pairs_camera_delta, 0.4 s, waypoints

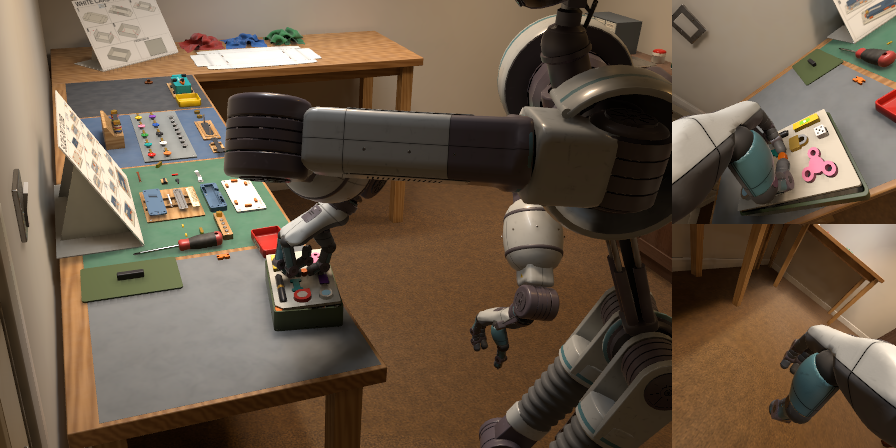R 401 338 1918, -2 89 46, -42 -43 80, 60, tips 21 18 153, 30 98 155, 6 98 154. L -67 108 1482, -2 91 42, 92 -15 36, 2, tips 24 -39 134, 27 -68 135, 9 -56 78. Base. Camera 1676, 2 -89 -45

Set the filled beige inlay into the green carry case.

R: position x=+0 y=+0 z=+0 grip=+1 thumb thumb_x=+1 thumb_y=+0 thumb_z=+0 index index_x=+0 index_y=+0 index_z=+0 middle middle_x=+0 middle_y=+0 middle_z=+0 | L: position x=+0 y=+5 z=+2 rotation rx=+0.0 ry=-0.1 rz=+0.0 grip=-2 thumb thumb_x=+2 thumb_y=-9 thumb_z=-3 index index_x=+2 index_y=+11 index_z=-7 middle middle_x=+0 middle_y=+1 middle_z=+1 | base forward=+0 left=+0 turn_left=+0.0
